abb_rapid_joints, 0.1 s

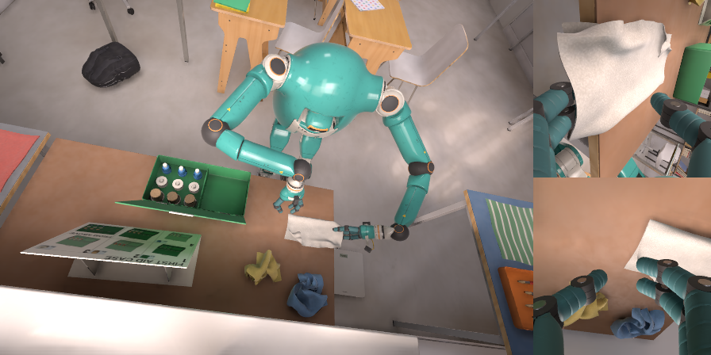R joints 97 53 -68 112 71 -84 -29, 506 -78 128, 24 8 -97, -33 94 -1, 28, tips 0 -23 145, 12 22 146, -12 22 147. L joints 59 60 -41 77 -58 65 -85, 535 183 35, -1 -81 -58, 0 -58 81, 55, tips 0 37 146, 12 -36 147, -12 -36 147. Torso joints 390. Base. Camera 840 -290 1028, -45 12 -89, -11 98 18
T_ROB_R: MoveAbsJ [97.3,53.5,-67.7,112.5,71.3,-83.9,-28.9], vmax, fine, tool0;
T_ROB_R: g_MoveTo 27.7;
T_ROB_R: Set_thumb [0.0,-23.2,145.3];
T_ROB_R: Set_index [11.5,21.7,146.4];
T_ROB_R: Set_middle [-11.5,21.6,146.6];
T_ROB_L: MoveAbsJ [58.9,59.6,-40.6,77.0,-57.7,64.6,-84.8], vmax, fine, tool0;
T_ROB_L: g_MoveTo 55.4;
T_ROB_L: Set_thumb [0.0,36.7,145.6];
T_ROB_L: Set_index [11.5,-35.6,146.8];
T_ROB_L: Set_middle [-11.5,-35.9,146.7];
Set_torso [390.4];
Set_base [0.0,0.0,0.0];

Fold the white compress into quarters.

T_ROB_R: g_MoveTo 28.0;
T_ROB_R: Set_thumb [0.0,-23.6,145.2];
T_ROB_R: Set_index [11.5,21.2,146.6];
T_ROB_R: Set_middle [-11.5,22.1,146.4];
T_ROB_L: MoveAbsJ [58.7,59.5,-40.6,76.6,-57.6,64.8,-85.2], vmax, fine, tool0;
T_ROB_L: g_MoveTo 45.3;
T_ROB_L: Set_thumb [0.0,31.8,145.6];
T_ROB_L: Set_index [11.5,-30.6,146.8];
T_ROB_L: Set_middle [-11.5,-31.0,146.7];
Set_base [0.0,-0.1,0.0];
